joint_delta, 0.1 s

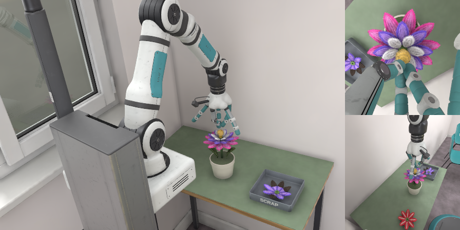R joints -7 21 117 0 41 3, 519 57 258, 0 0 -100, 100 6 0, 0, tips 0 -7 148, 106 -34 135, 6 5 151, -8 7 148, -102 -33 137. Torso joints 757. Base. Camera -497 -713 1017, 61 63 -48, 66 -74 -12

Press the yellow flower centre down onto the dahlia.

R499437520499544502625t500424502i504499496m544564499r457563501l491497493 B500500500
